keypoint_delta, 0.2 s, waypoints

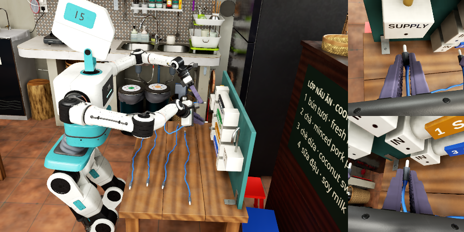R 181 735 1438, 58 58 57, -1 71 -70, 12. L 186 685 1605, 56 80 -21, 0 -26 -97, 12. Base. Camera 885, 2 44 90, 100 -4 0

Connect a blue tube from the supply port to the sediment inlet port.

R500500500500509491500491508 L499500500500503511500497487 B500500500
